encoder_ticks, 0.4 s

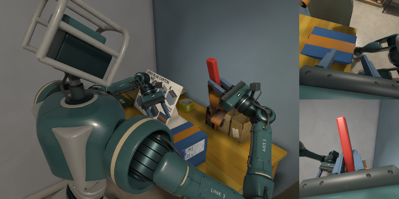R joints 34 44 -16 97 -24 58 -92, 478 -182 453, 10 91 41, 92 -25 32, 22. L joints 61 35 -57 112 -81 77 -37, 378 9 258, -17 -66 -73, -97 26 0, 70. Torso joints 394. Base. Camera -187 -490 756, 63 62 -46, 67 -73 -7
2438,2554,1866,3155,1770,2708,996,22,2744,2452,1403,3325,1122,2929,1633,70,394,0,0,2048

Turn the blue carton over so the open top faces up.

2437,2552,1867,3162,1770,2704,993,0,2742,2456,1405,3330,1123,2928,1633,70,394,44,-34,2049
